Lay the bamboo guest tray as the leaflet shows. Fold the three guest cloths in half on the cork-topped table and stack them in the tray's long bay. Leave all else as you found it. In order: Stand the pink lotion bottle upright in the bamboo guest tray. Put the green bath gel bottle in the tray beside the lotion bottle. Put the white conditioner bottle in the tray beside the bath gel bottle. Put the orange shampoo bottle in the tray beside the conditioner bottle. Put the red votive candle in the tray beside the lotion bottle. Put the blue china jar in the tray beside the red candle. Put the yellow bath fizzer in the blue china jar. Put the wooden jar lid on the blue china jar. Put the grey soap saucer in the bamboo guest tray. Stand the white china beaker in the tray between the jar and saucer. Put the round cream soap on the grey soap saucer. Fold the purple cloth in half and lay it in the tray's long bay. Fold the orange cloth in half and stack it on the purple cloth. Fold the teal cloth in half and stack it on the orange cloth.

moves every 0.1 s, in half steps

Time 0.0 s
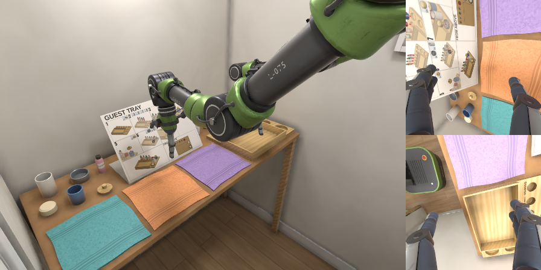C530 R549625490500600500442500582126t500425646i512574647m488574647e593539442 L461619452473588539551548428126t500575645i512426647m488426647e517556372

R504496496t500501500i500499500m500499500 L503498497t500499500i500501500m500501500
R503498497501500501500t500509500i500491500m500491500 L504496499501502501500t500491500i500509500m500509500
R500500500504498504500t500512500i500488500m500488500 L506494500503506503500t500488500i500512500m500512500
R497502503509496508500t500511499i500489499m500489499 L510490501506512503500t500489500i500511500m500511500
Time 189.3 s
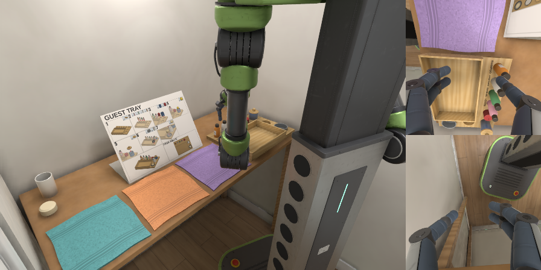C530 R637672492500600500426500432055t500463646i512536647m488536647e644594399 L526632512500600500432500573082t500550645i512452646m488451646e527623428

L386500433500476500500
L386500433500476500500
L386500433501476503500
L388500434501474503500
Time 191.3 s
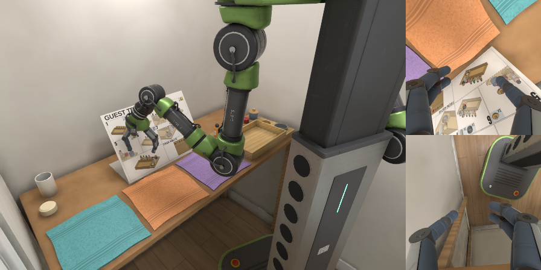C530 R637672492500600500426500432055t500463646i512536647m488536647e644594399 L435631455501600501400501503082t500550645i512452646m488451646e519623425

L391496429499470502500
L388496434499474502500
L384498441499476502500
L381498448499480502500
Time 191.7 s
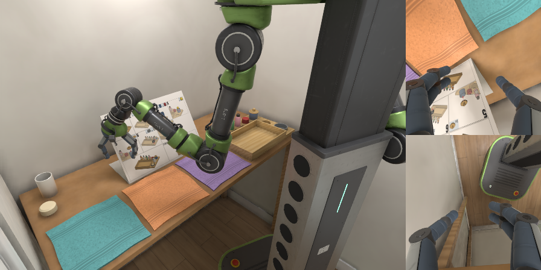C530 R637672492500600500426500432055t500463646i512536647m488536647e644594399 L417631443500600501401501487082t500550645i512452646m488451646e505620428

L376496457499484502500
L375496463499486502500
L374496472499490502500
L373496478499492502500
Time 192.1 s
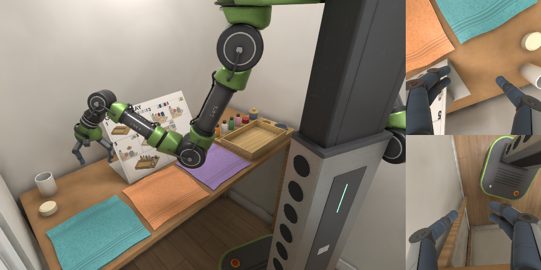C530 R637672492500600500426500432055t500463646i512536647m488536647e644594399 L396631437501600501402501479082t500550645i512452646m488451646e489615428

L373496485
L375496486
L380496490501498503500
L387496489501496503500
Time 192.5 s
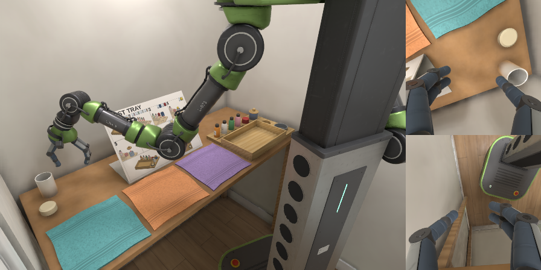C530 R637672492500600500426500432055t500463646i512536647m488536647e644594399 L375631434501600500403501477082t500550645i512452646m488451646e472606429

L395496492
L404496493
L414500494
L423506495499498502500
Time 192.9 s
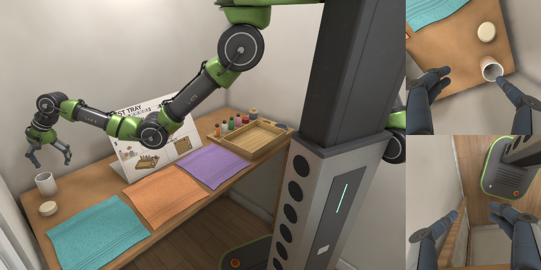C530 R637672492500600500426500432055t500463646i512536647m488536647e643594399 L359631433500600500403501475082t500550645i512452646m488451646e459595429

L436516498
L449524499
L462530500
L473532502
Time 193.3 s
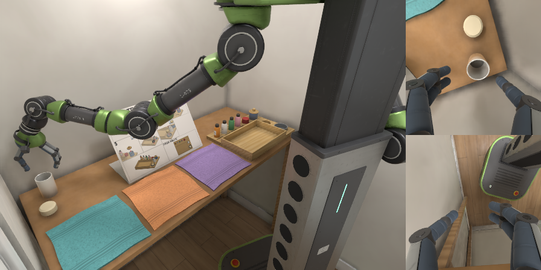C530 R637672492500600500426500432055t500463646i512536647m488536647e643594399 L349635432501600500403501474082t500550645i512452646m488451646e451586429

L483528504
L491524504
L496514502
hold
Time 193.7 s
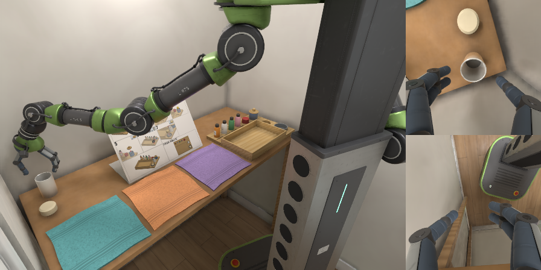C530 R637672492500600500426500433055t500463646i512536647m488536647e643594399 L346639433500600500403500474082t500550645i512452646m488451646e449583430

hold
hold
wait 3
L506496499
hold
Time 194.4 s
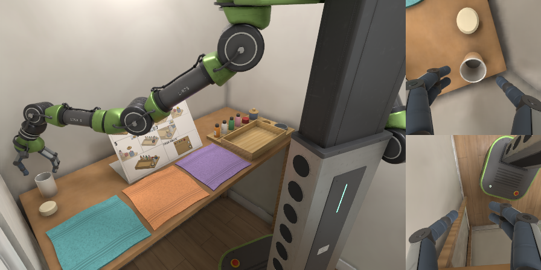C530 R637672492500600500426500432055t500463646i512536647m488536647e643594399 L346639433500600500403500474082t500550645i512452646m488451646e449583430

hold
L503498499
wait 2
L503504499
L503510499
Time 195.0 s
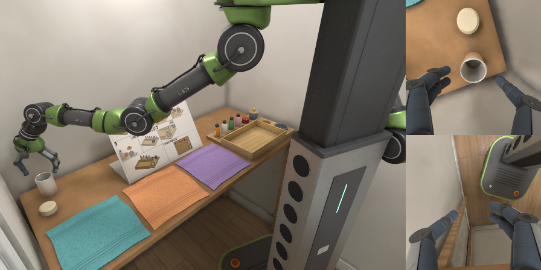C530 R637672492500600500426500432055t500463646i512536647m488536647e643594399 L346640433500600500403500474082t500550645i512452646m488451646e450583429

L501518498
L501524498
L501528498
L503530499
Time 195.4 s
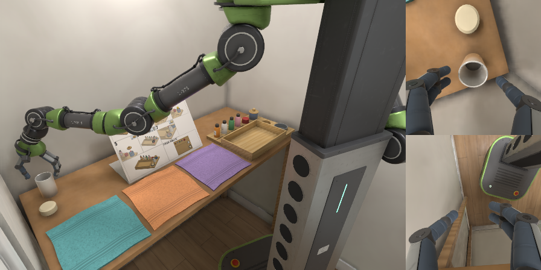C530 R637672492500600500426500433055t500463646i512536647m488536647e643594399 L346644433500600500403500474082t500550645i512452646m488451646e449583429

L503528499
L503524499
L503520499
L503514499
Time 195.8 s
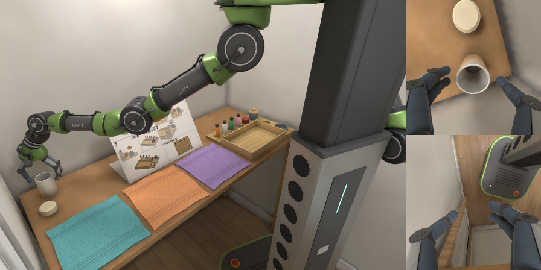C530 R637672492500600500426500433055t500463646i512536647m488536647e643594399 L346649433500600500403500474082t500550645i512452646m488451646e449583429

L503508499
hold
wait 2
Lt500494500i500506500m500505500
hold
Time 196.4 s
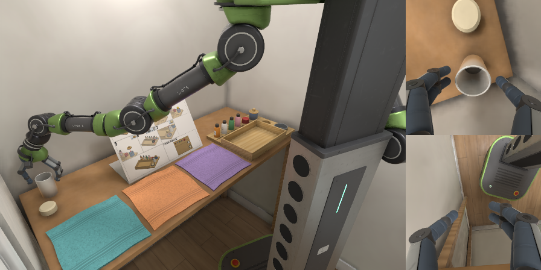C530 R637672492500600500426500433055t500463646i512536647m488536647e643594399 L346649433500600500403500474080t500549645i512452646m488452646e449582429

Lt500494500i500506500m500505500
Lt500494500i500506500m500505500
Lt500495500i500505500m500505500
Lt500495500i500505500m500505500
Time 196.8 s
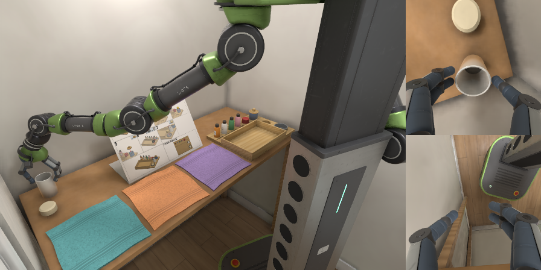C530 R637672492500600500426500432055t500463646i512536647m488536647e643594399 L346649433500600500403500474065t500541645i512460646m488458646e449582429

Lt500495500i500505500m500505500
Lt500495500i500505500m500505500
Lt500495500i500505500m500505500
Lt500495500i500505500m500505500
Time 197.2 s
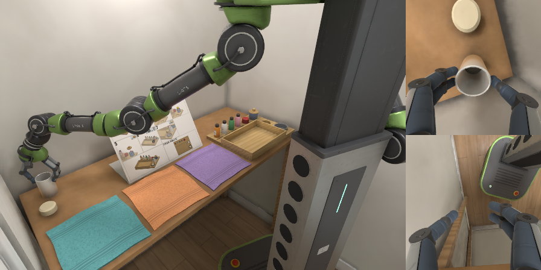C530 R637672492500600500426500433055t500463646i512536647m488536647e643594399 L346649433500600500403500474055t500536645i512465646m488464646e449582429

Lt500501500i500500501m500505500
Lt500501500i500499500m500505500
Lt500497500i500502500m500501500
Lt500490499i500507499m500504500
Lt500484497i500511498m500509498
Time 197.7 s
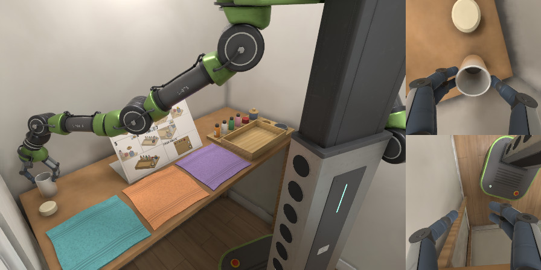C530 R637672492500600500426500433055t500463646i512536647m488536647e643594399 L346649433500600500403500474052t500535645i512466647m488467647e449582429

Lt500484496i500512498m500511498
Lt500484496i500514497m500513497
hold
hold
L503486499
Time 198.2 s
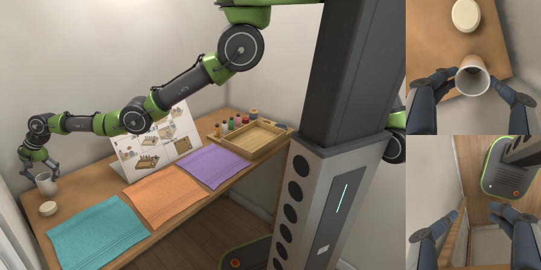C530 R637672492500600500426500432055t500463646i512536647m488536647e643594399 L346649433500600500403500474049t500533645i512466646m488467646e449582429

L504474500
L506460499
L507452500
L511444497
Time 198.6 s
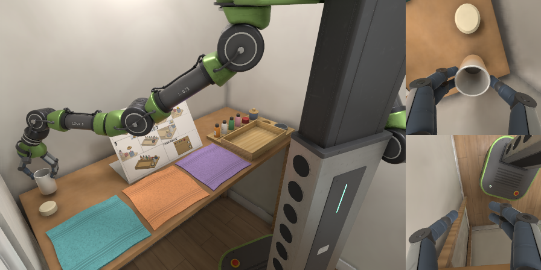C530 R637672492500600500426500432055t500463646i512536647m488536647e643594399 L347644433500600500403500474049t500533645i512466647m488467646e450584429

L515436498
L530434497
L547436496501498498500
L572450497
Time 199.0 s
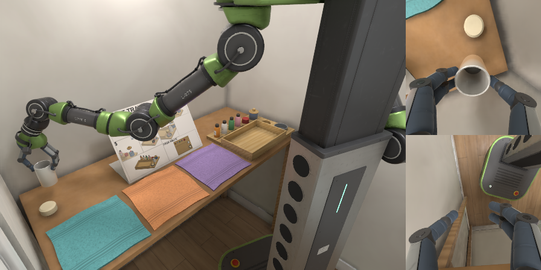C530 R637672492500600500426500433055t500463646i512536647m488536647e643594399 L350635432500600500403500474049t500533645i512466647m488467646e453588429

L589462496
L607476498500498500500
L617484497
L624486496500498500500
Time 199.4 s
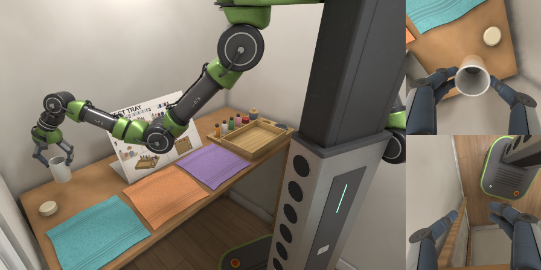C530 R637672492500600500426500433055t500463646i512536647m488536647e643595399 L368630432499600500404499473049t500533645i512466647m488467646e465600428

L627488496501498498500
L629488497501496498500
L629488497
L629488497
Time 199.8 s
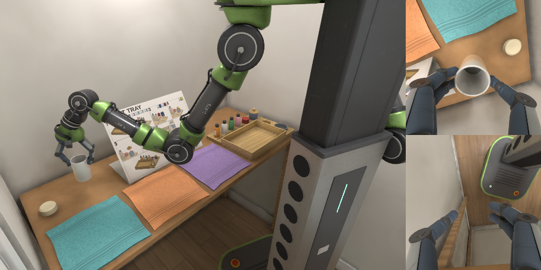C530 R637672492500600500426500432055t500463646i512536647m488536647e644594399 L389628431499600501404499471049t500533645i512466647m488467646e480611427

L629488500
L630488507
L627490515499504497500
L624490527499508497500
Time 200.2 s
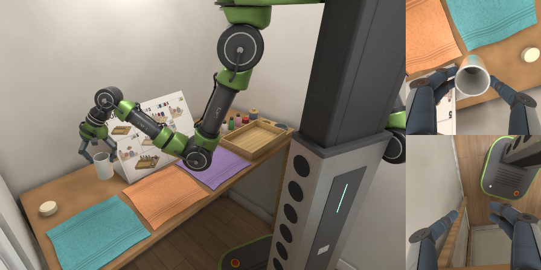C530 R637672492500600500426500433055t500463646i512536647m488536647e644594399 L409626432499600501404500472049t500533645i512466647m488467646e496618427

L622492538498512499500
L617494551498516499500
L612496562500520500500
L606498572501524498500
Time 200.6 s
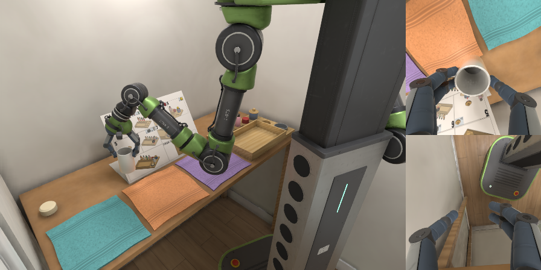C530 R637672492500600500426500432055t500463646i512536647m488536647e644594399 L428626441499600500402499481049t500533645i512466647m488467646e510622426

L600500578501528498500
L597500583501528498500
L593502585501530498500
L592500587501530498500
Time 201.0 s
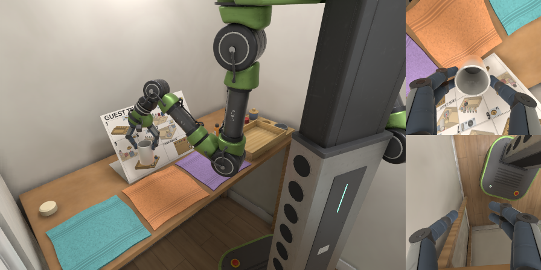C530 R637672492500600500426500432055t500463646i512536647m488536647e644594399 L444626454500600500400500497049t500533645i512466647m488467646e521623425

L592502587501530498500
L594500588501530498500
L595500586500530500500
L596500585500530500500
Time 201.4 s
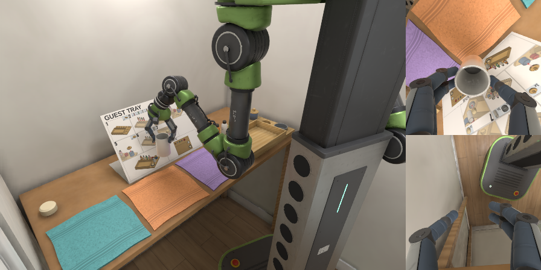C530 R637672492500600500426500432055t500463646i512536647m488536647e644594399 L459626468500600500401500514049t500533645i512466647m488467646e527623421

L598500581501530498500
L599500580501530498500
L600498578501530498500
L601498576503530499500
